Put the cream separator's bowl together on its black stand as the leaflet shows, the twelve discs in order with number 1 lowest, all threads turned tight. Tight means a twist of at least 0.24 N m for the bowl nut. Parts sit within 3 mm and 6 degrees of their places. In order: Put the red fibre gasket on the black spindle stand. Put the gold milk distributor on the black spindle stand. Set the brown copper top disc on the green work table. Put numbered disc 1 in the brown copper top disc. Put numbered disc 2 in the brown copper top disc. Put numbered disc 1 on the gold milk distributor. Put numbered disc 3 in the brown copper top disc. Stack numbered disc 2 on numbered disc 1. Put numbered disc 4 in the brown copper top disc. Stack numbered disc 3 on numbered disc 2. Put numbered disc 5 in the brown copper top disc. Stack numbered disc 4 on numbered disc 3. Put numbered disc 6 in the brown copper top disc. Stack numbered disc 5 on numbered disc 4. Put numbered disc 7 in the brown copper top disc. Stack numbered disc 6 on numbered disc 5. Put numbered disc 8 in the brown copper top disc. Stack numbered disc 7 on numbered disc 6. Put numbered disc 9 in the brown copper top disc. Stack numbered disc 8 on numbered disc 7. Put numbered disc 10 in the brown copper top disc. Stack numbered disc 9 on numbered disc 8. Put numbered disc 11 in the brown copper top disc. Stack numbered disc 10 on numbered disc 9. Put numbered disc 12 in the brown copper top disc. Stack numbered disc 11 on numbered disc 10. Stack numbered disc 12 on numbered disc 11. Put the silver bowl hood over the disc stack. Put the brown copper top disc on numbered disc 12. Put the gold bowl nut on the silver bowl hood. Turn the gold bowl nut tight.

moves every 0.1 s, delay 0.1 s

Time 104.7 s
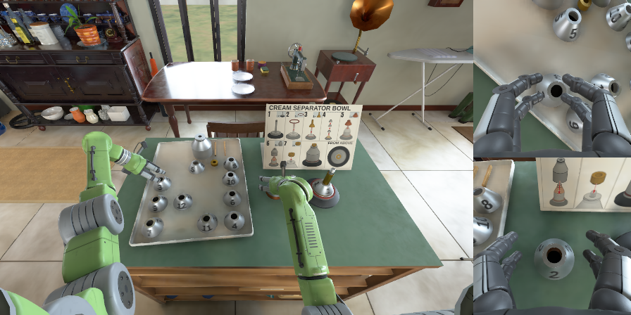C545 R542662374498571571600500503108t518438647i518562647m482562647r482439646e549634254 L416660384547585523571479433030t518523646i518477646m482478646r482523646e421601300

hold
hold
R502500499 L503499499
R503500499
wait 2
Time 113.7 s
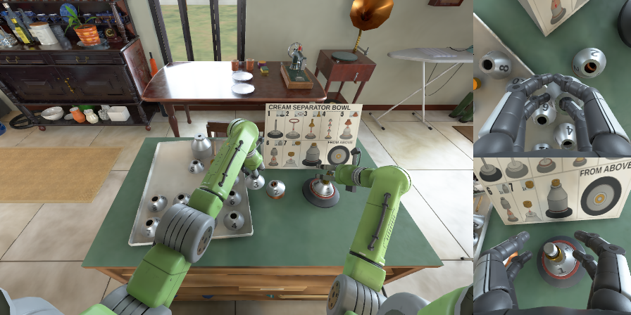C545 R590642370485569571598517504070t518457647i518543646m482543646r482457647e562625263 L513649377518596522576500435000t518508646i518495646m482490646r482506646e471601292

L487499499
hold
Li500503499
hold
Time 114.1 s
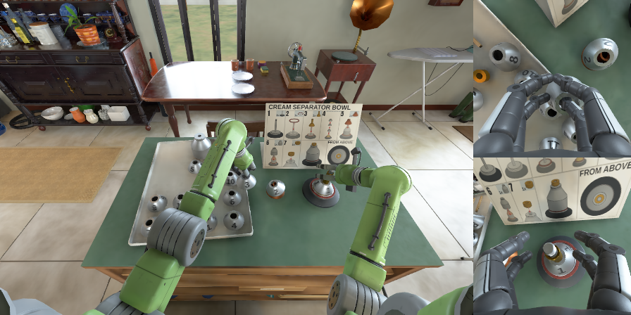C545 R590642370485569571598517504070t518457647i518543646m482543646r482457647e562625263 L508649377518596521576500435000t518508646i518495646m482490646r482506646e469602292

hold
R499490499t500495500i500506500m500506500r500494500
R498478499t500489500i500511500m500511500r500489500
R494464499t500484500i500516500m500516500r500484500
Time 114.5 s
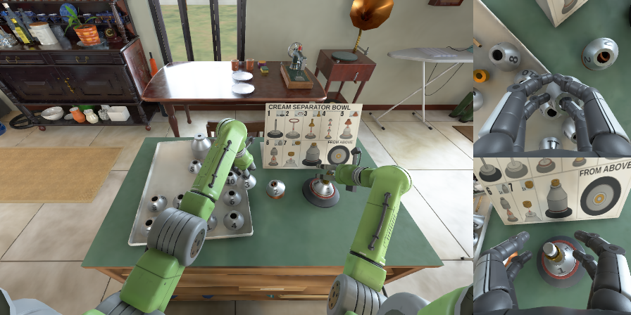C545 R590640370485569571598517504076t518454647i518546647m482546647r482454647e562623264 L508649377518596521576500435000t518508646i518494646m482490646r482506646e469602292

R488457498t500486500i500514500m500514500r500486500
R481463499500497499500 Li500504498
R476476499499493498500
R478490499499488496500
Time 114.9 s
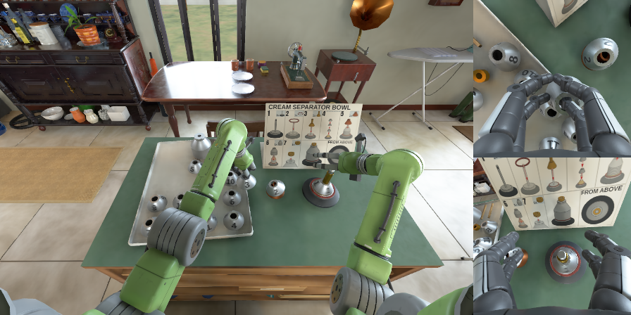C545 R584626370484569570598516506107t518438647i518561647m482561647r482439647e562618266 L508649377518596521576500435000t518508646i518495646m482490646r482506646e469602292

R484497499500484494500 L499500499
R487501500500482494500
R487503500500482494500
R485505499499483494500
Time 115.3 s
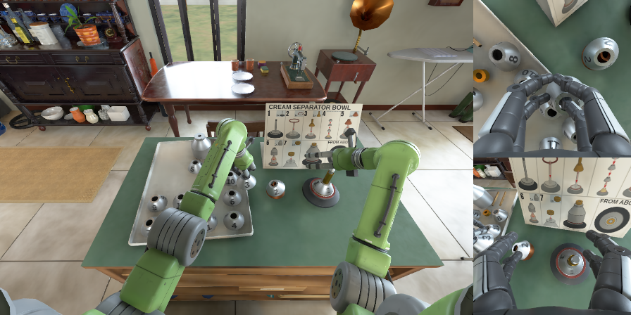C545 R578625370475572565596509528108t518438647i518562647m482562647r482438647e563616269 L508649377518596521576500435000t518508646i518495646m482490646r482506646e469602292

R483507499499483494500
R481510499499483494500
R479512500500483494500
R477514500500483494500
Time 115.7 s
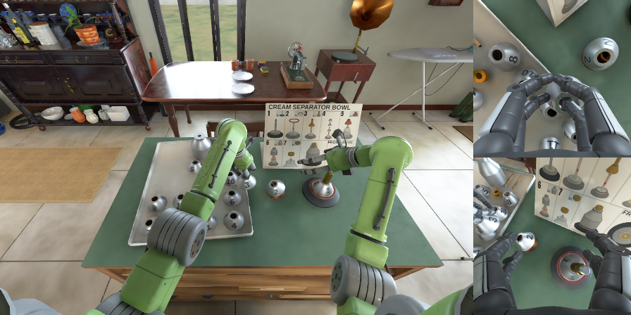C545 R569629370465575556585500553108t518438647i518562647m482562647r482438647e562616272 L508649377518596521576500435000t518508646i518495646m482490646r482506646e469602292

R477514499499483494500
R477515499499483494500
R477515499499483494500
R476515500500483494500 Li500503499
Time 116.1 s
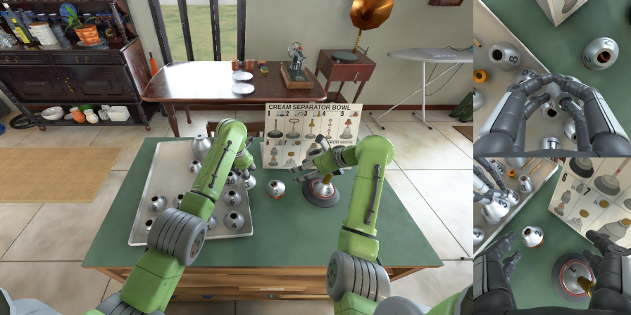C545 R561635370460579547572494570108t518438647i518562647m482562647r482438647e561617274 L508649377518596521576500435000t518508646i518495646m482490646r482506646e469602292

R476515500500483494500
R477515499500483494500
R477515499499483494500
R476515499499482494500
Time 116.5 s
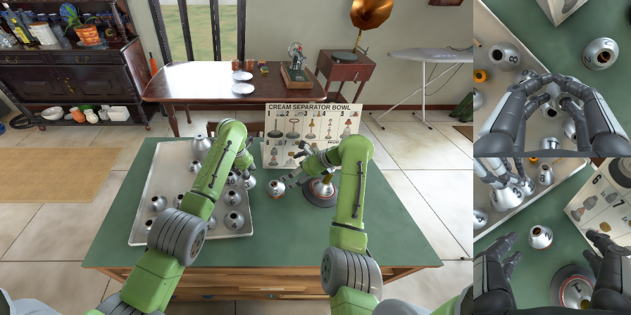C545 R552642370457583537552489585108t518438647i518562647m482562647r482438647e559617278 L508649377518596521576500435000t518508646i518495646m482490646r482506646e469602292

R477514500499483494500
R480513500500483494500
R483512500500484495500
R484517499500487496500
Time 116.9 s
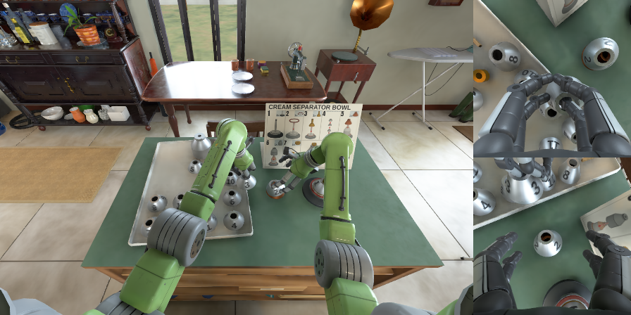C545 R543648370457587525528487595108t518438647i518562647m482562647r482438647e556617282 L508649377518596521576500435000t518508646i518495646m482490646r482506646e469602292

R484523499500491497500
R488525498500495498500
R494521499
R498512499
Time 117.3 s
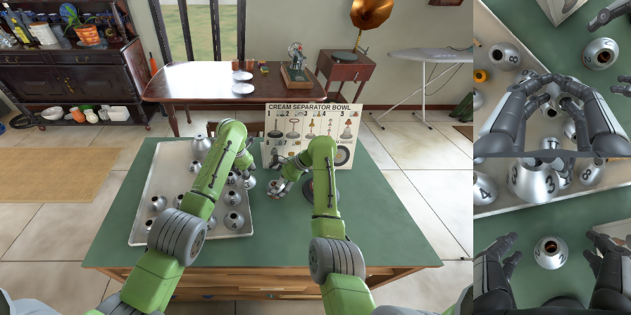C545 R538658370457588519517487598108t518438647i518562647m482562647r482438647e555620283 L508649377518596521576500435000t518508646i518495646m482490646r482506646e469602292

R499504499
hold
hold
hold
R500505500t500507500i500495500m500495500r500505500 Li500504498
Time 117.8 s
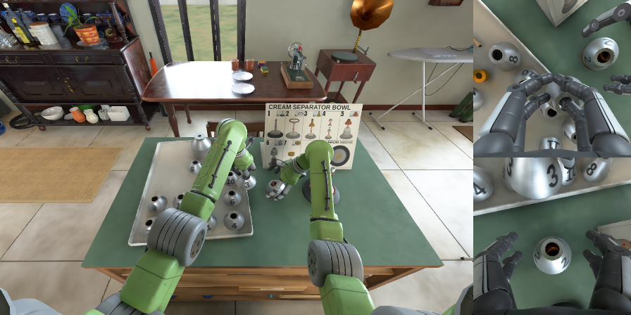C545 R538660370457588520517486598108t518438647i518562647m482562647r482438647e555620283 L508649377518596521576500435000t518508646i518495646m482490646r482506646e469602292

R500512501t500512500i500489500m500489500r500511500
R501515501499500499500t500512500i500488500m500488500r500512500
R501514501i500488500m500488500r500511500
R500508500t500504500i500495500m500495500r500505500
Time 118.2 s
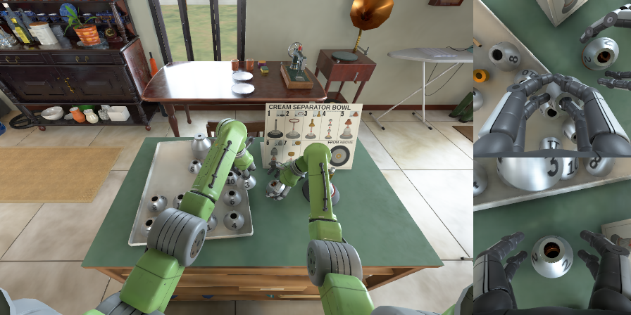C545 R538665371458589519517487598083t518450647i518549647m482550647r482450647e555622283 L508649377518596521576500435000t518508646i518495646m482490646r482506646e469602292

Rt500503500i500495500m500495500r500505500
Rt500505500i500496500m500496500r500505500
Rt500498500i500495500m500495500
Rr500504500
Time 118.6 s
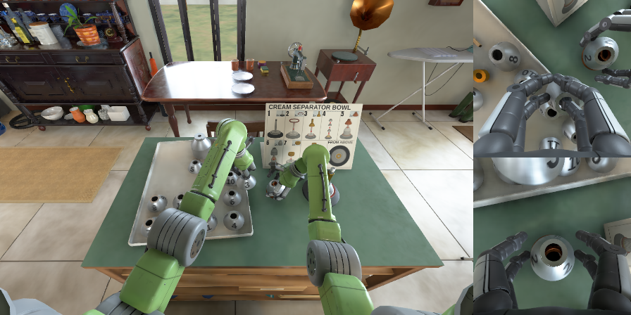C545 R538666371458589519517487598074t518454647i518544647m482545647r482454647e555622283 L508649377518596521576500435000t518508646i518495646m482490646r482506646e469602292

Rm500496500
hold
hold
hold
hold
Li500503499
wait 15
Li500504498
Ri500501500m500498500r500502500
Rt500498500i500505500m500503500r500498500
Rt500497500i500510500m500507500r500494500
Rm500508500r500493500
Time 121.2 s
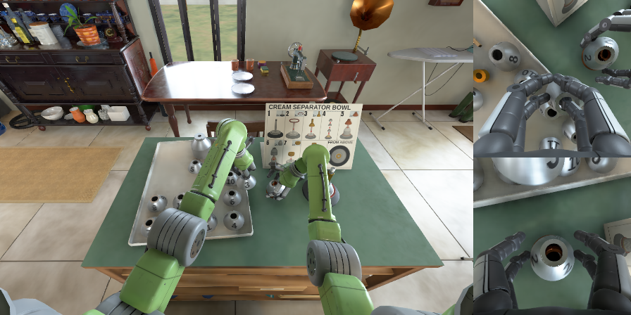C545 R538666371458589519517487598080t518449647i518545647m482546647r482453647e555622283 L508649377518596521576500435000t518508646i518495646m482490646r482506646e469602292

Ri500506500
hold
hold
hold
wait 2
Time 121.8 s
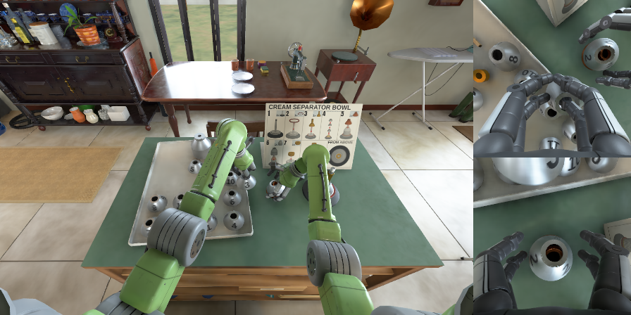C545 R538666371458589519517487598089t518447647i518552647m482553647r482447647e555622283 L508649377518596521576500435000t518508646i518495646m482490646r482506646e469602292

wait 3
R501500500496501502500
R502500500493502505500 Li500503499
R502500500491502506500
R502501500492501505500
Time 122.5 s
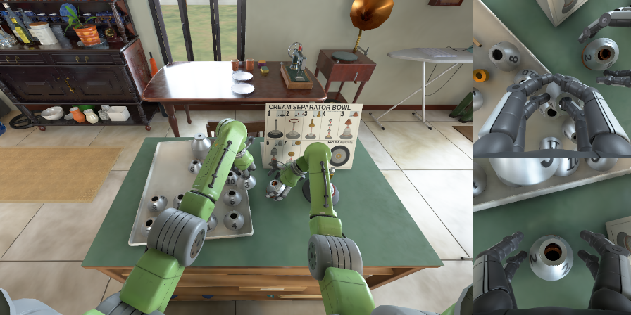C545 R539667371454588513519496598089t518447647i518552647m482553647r482447647e556619287 L508649377518596521576500435000t518508646i518495646m482490646r482506646e469602292

R501500500495501503500
hold
hold
hold
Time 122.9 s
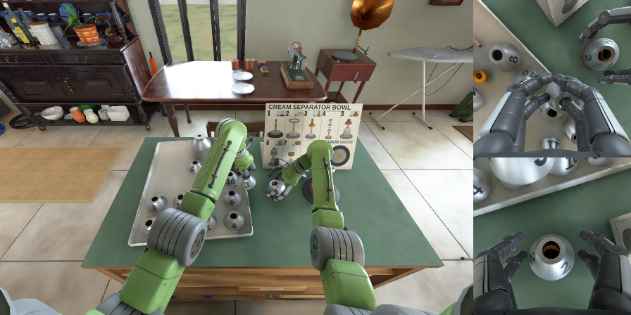C545 R539667371451587509520501598089t518447647i518552647m482553647r482447647e557618289 L508649377518596521576500435000t518508646i518495646m482490646r482506646e469602292

hold
R500499499
hold
hold
hold
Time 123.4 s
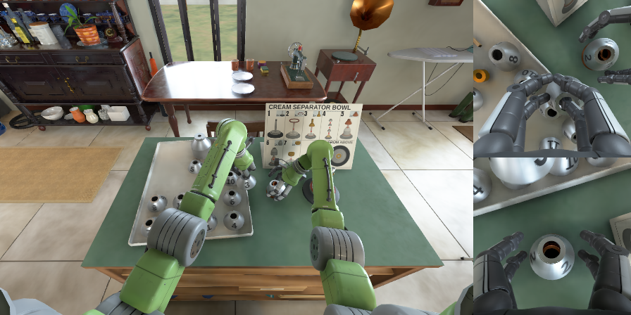C545 R539667371451587509520501598089t518447647i518552647m482553647r482447647e557618289 L508649377518596521576500435000t518508646i518495646m482490646r482506646e469602292

R500499498
hold
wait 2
R499500499t500506500i500495500m500495500r500505500
Ri500491500m500490500r500510500 Li500504498
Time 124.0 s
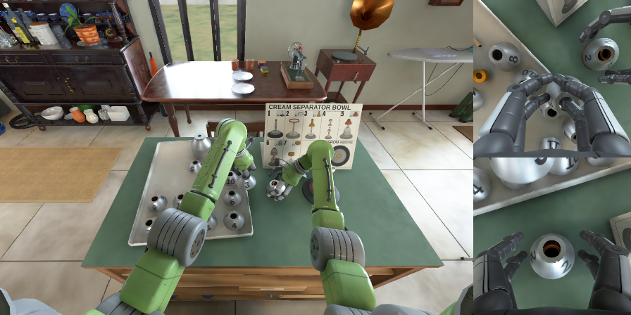C545 R540667371451587509520501598087t518449647i518552647m482552647r482448647e557618289 L508649377518596521576500435000t518508646i518495646m482490646r482506646e469602292

R499499498i500496500m500495500r500505500
Ri500496500m500495500r500505500
Ri500497500m500500499r500500499
Rt500501500m500500499r500500499
Rt500503500m500501500r500499500
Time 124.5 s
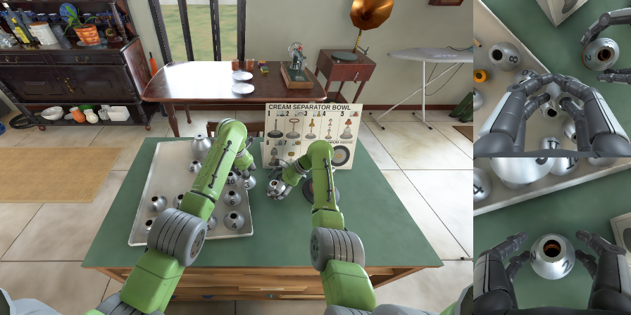C545 R539667371451587509520501598075t518453647i518544647m482547646r482453646e557618289 L508649377518596521576500435000t518508646i518495646m482490646r482506646e469602292

Rt500503500m500500501r500500501
Rt500501500i500496500m500494501r500506501
hold
Rt500500499i500496500m500494500r500506500
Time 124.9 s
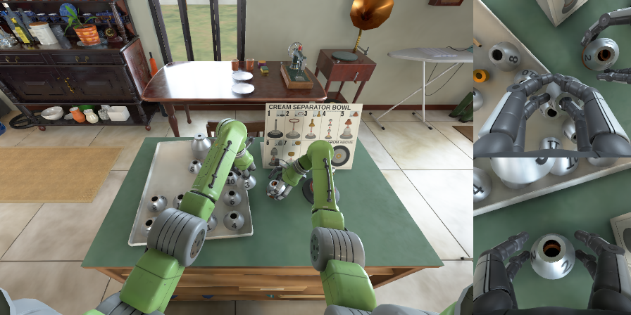C545 R539667371451587509520501598070t518456647i518542647m482546647r482454647e557618289 L508649377518596521576500435000t518508646i518495646m482490646r482506646e469602292

hold
R499498499
R499489499
R499478499t500501501i500504500m500497500r500503500
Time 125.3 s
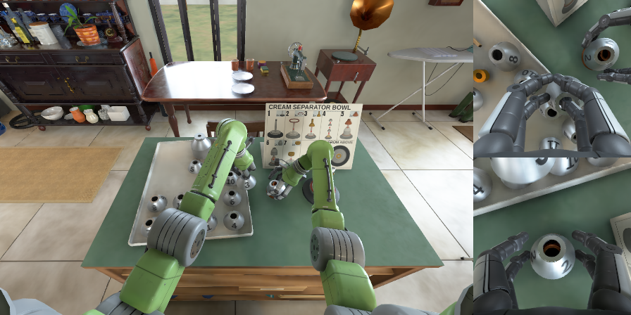C545 R539665371451587509520501598067t518456646i518539647m482546647r482455647e557617289 L508649377518596521576500435000t518508646i518495646m482490646r482506646e469602292

R499469498501503500500m500496500
R499464498501507501500r500504500 Li500503499
R500466498502512502500m500495500
R500472498503515503500m500494499r500505499
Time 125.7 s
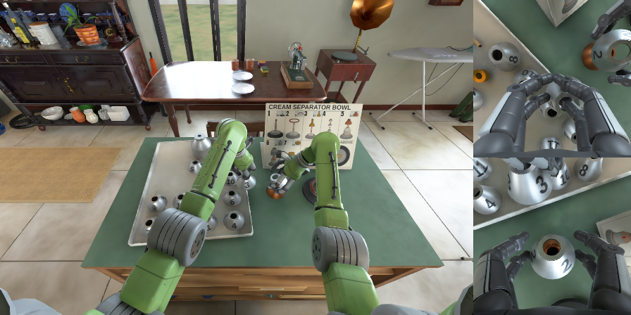C545 R539652371452586515529499596070t518457647i518543647m482546647r482454647e557614286 L508649377518596521576500435000t518508646i518495646m482490646r482506646e469602292

R499475497504517504500r500506499
R499474497504518504500m500494499
R499474498504519504500m500494500r500507500
R500475498504518504500m500493500
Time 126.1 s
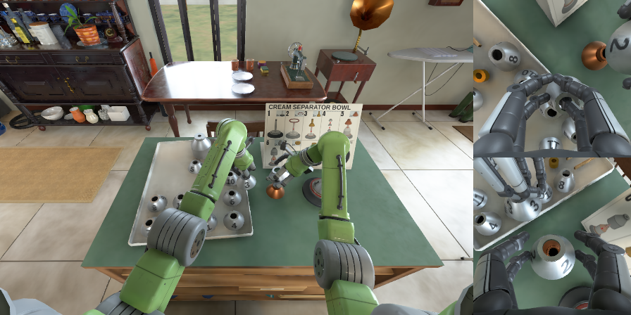C545 R540642371453582533553496585070t518457647i518543647m482545646r482455646e556615278 L508649377518596521576500435000t518508646i518495646m482490646r482506646e469602292

R501475498503518503500r500508500
R502476498503518503500m500492500
R504478498504518503500
R507480497504518504500m500491500r500509500 L500499499
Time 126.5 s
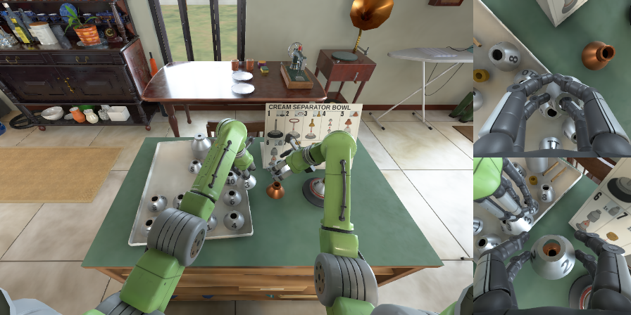C545 R541632371460578548573495568070t518457647i518543647m482545646r482455646e554615271 L508649377518596521576500435000t518508646i518495646m482490646r482506646e469602292

R512481497504518504500 L507499499
R517483497503518505500m500490500r500510500 L517499499
R526486498503518506500 L530499499
R536490498502517507500 L540500499500499500500
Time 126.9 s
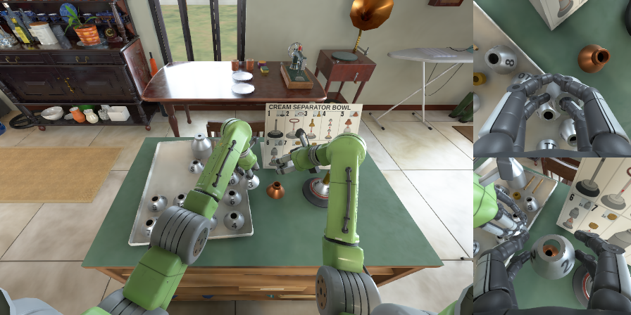C545 R549625371469573561588499547070t518457647i518543647m482545646r482455647e554616266 L515650377518596521576500435000t518508646i518495646m482490646r482506646e473600294

R545494497502517508500m500489500r500511500 L547499499
R551498497502517508500 L548499500
R553500497502517508500r500512499 L542499499i500504498
R553500497502517508500m500488500 L534500499
